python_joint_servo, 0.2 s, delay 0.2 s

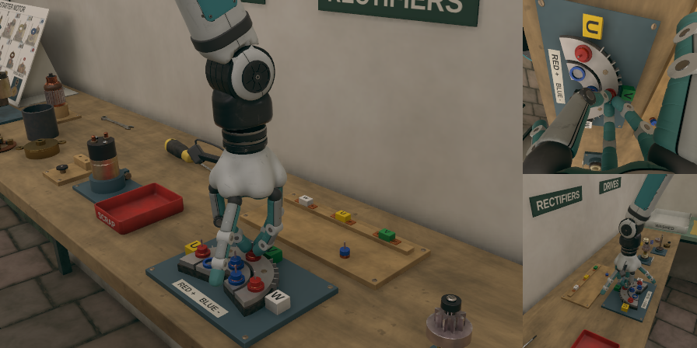R joints 2 41 117 0 22 38, 509 -16 874, 0 0 -100, 77 -64 0, 4, tips 0 -9 146, 112 -36 129, 7 8 147, -7 8 147, -112 -36 129. Torso joints 778. Camera 98 -645 1309, 52 76 -40, 81 -59 -5
arm.servo_j([0.037, 0.719, 2.038, -0.002, 0.384, 0.657])
arm.gripper.move(0.004)
arm.move_thumb(0.000, -0.009, 0.146)
arm.move_index(0.112, -0.036, 0.129)
arm.move_middle(0.007, 0.008, 0.147)
arm.move_ring(-0.007, 0.008, 0.147)
arm.move_little(-0.112, -0.036, 0.129)
torso.move(0.778)

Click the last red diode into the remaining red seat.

arm.servo_j([0.036, 0.713, 2.043, -0.006, 0.385, 0.662])
arm.move_thumb(0.000, -0.014, 0.149)
arm.move_index(0.112, -0.037, 0.130)
arm.move_middle(0.003, 0.008, 0.147)
arm.move_ring(-0.001, 0.007, 0.146)
arm.move_little(-0.112, -0.037, 0.130)
torso.move(0.777)
